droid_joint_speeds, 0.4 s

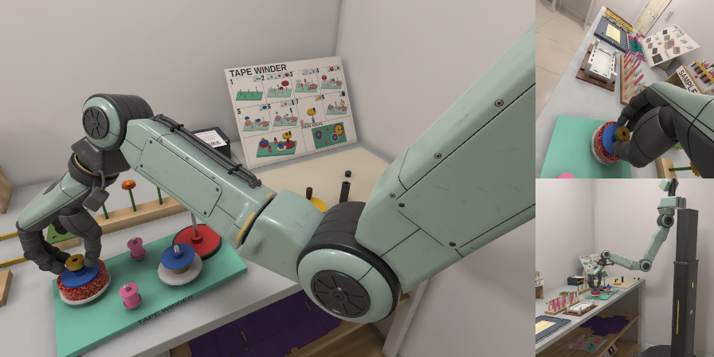R joints -49 20 92 20 -80 -31, 404 507 94, 0 0 -100, 12 99 0, 28, tips 20 34 148, 30 80 149, 8 80 149, -13 51 68. Torso joints 737. Base. Camera -12 271 483, 82 -18 -54, -21 -98 0

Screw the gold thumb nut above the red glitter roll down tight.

[0.05, -0.01, 0.02, 0.02, -0.02, -0.04, 0.73, 0.000, -0.005, 0.002, 0.000, 0.000, 0.000, 0.000, 0.002, 0.003, 0.000, -0.004, 0.021, 0.000, 0.000, 0.000, 0.000]
